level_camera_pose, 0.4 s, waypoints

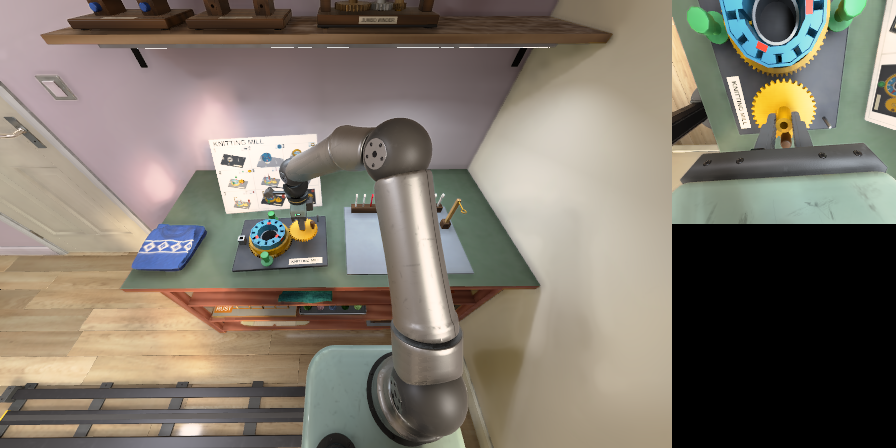R -120 612 516, 0 100 0, -7 0 100, 21. Base. Head 0 50. Camera 724, 0 77 64, 100 0 0
R470653379500600500493500600021 B500500500 E500500

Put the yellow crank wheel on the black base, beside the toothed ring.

R470655379500600500493500600016
